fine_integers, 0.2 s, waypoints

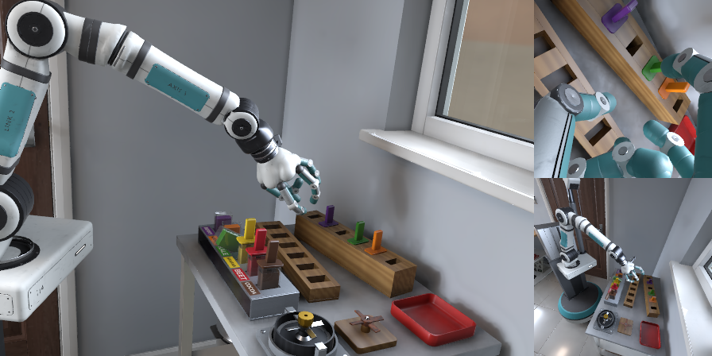R 659 214 173, 57 31 -76, 52 -85 4, 38, tips 0 -24 147, 62 -20 147, 17 23 146, -17 23 147, 20 7 93. Base. Camera 627 -880 559, -5 95 -30, 99 7 8
65918,21363,17312,-27102,-7852,-10066,3832,0,-2435,14671,6170,-1998,14678,1693,2280,14638,-1708,2311,14665,1993,651,9320,0,0,0

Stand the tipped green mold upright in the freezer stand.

60867,19828,17897,-27324,-7443,-9723,3867,0,-2441,14670,6207,-2000,14676,1701,2290,14635,-1750,2362,14675,2020,644,9395,-2,2,0
